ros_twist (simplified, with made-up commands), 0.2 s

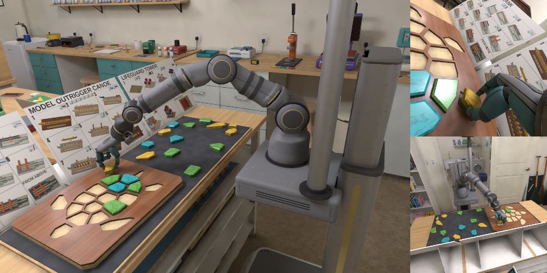R 595 295 57, 0 0 -100, 85 53 0, 17, tips 12 18 104, 12 58 105, 5 38 53. Base. Camera -136 915 589, 44 -78 -44, -88 -47 -4

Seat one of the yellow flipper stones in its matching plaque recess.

twist: {linear: {x: -0.001, y: -0.001, z: -0.024}, angular: {x: 0.00, y: 0.00, z: 0.04}}
gripper: {position: 0.001}
thumb: {thumb_x: 0.000, thumb_y: 0.000, thumb_z: 0.000}
index: {index_x: 0.000, index_y: 0.000, index_z: 0.000}
middle: {middle_x: 0.000, middle_y: 0.000, middle_z: 0.000}
cmd_vel: {linear: {x: 0.000, y: 0.000}, angular: {z: 0.00}}
